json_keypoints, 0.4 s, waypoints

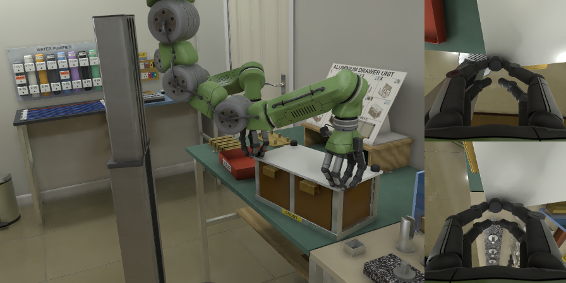R 499 -397 178, 0 0 -100, 92 40 0, 21, tips 18 -18 147, 18 19 147, -18 15 145, -18 -15 145. L 306 -109 177, 0 0 -100, 40 -92 0, 21, tips 18 18 147, 18 -19 147, -18 -14 145, -18 14 145. Base. Camera 131 -1343 621, 3 95 -30, 100 -5 -6
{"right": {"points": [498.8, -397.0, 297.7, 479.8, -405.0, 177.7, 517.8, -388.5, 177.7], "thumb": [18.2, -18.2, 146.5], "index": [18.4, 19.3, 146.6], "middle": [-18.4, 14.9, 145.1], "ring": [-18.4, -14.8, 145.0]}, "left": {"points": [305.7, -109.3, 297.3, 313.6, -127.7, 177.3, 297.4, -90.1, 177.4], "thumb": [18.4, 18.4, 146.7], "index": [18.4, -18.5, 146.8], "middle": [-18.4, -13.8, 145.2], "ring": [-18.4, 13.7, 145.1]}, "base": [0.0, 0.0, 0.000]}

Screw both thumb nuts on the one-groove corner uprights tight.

{"right": {"points": [482.9, -395.8, 297.6, 472.0, -389.3, 177.7, 494.0, -401.6, 177.6], "thumb": [18.1, -10.7, 144.0], "index": [17.4, 7.1, 142.5], "middle": [-18.4, 8.2, 143.1], "ring": [-18.4, -8.1, 142.9]}, "left": {"points": [306.6, -92.4, 297.3, 299.9, -104.0, 177.4, 312.6, -81.4, 177.3], "thumb": [18.5, 13.7, 145.8], "index": [18.4, -11.8, 144.8], "middle": [-18.4, -12.7, 145.0], "ring": [-18.4, 12.7, 145.2]}, "base": [0.1, 0.1, 0.000]}
